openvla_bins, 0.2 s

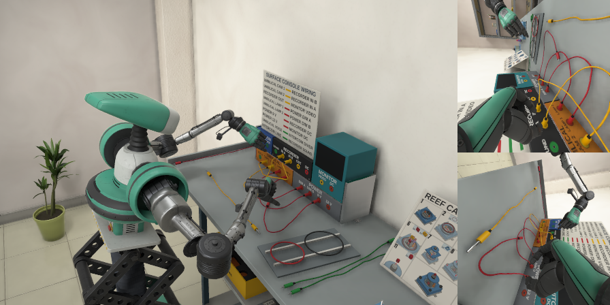R 174 186 1517, 65 54 53, -34 -41 84, 14, tips 13 26 124, 19 67 125, 6 44 74, -10 40 66, -21 39 59. L 157 -20 1833, 68 49 54, -36 -41 84, 12, tips 15 -28 124, 15 -66 126, 6 -43 74, -10 -40 66, -21 -39 59. Base. Camera 948, 0 -90 -43

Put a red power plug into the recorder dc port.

126 112 137 129 104 116 37 128 128 128 127 128 128 128 128 128 128 128 128 128 128 128 128 128 128 128 128 128 33 128 128 128 128 128 128 128 128 128 128 128 128 128 128 128 128 128 128
